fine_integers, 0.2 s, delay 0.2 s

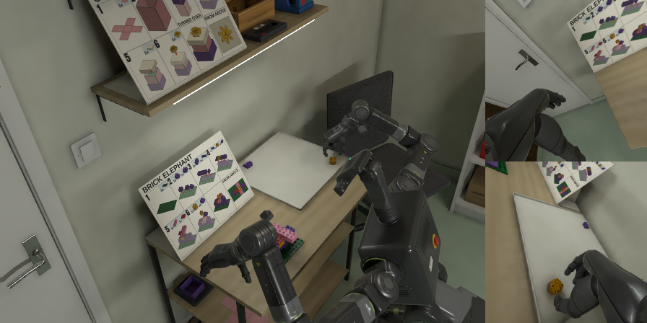R 433 -453 835, 0 0 -100, 88 48 0, 28, tips 15 17 124, 15 77 125, 6 43 74, -10 40 66, -21 39 60. L 500 410 1016, 0 0 -100, -100 0 0, 96, tips 15 12 123, 21 -106 124, 4 -106 125, -13 -107 122, -28 -104 102. Base. Camera 78 1090 2001, 36 -71 -61, -91 -41 -7
43305,-45315,83515,-15999,-27003,10,2817,1480,1684,12408,1506,7665,12528,623,4338,7417,-956,4010,6646,-2105,3915,5978,49981,41023,101600,22216,-22207,-35,9600,1504,1197,12309,2111,-10566,12424,400,-10619,12530,-1256,-10690,12154,-2814,-10436,10222,0,0,0

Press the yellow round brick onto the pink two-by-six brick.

43294,-45312,83193,-15989,-27028,42,2836,1479,1739,12414,1461,7653,12533,619,4343,7363,-957,4011,6655,-2118,3912,5902,49970,41020,101559,22212,-22206,-17,9600,1503,1197,12309,2111,-10565,12424,400,-10619,12530,-1256,-10690,12154,-2814,-10436,10223,-19,8,1
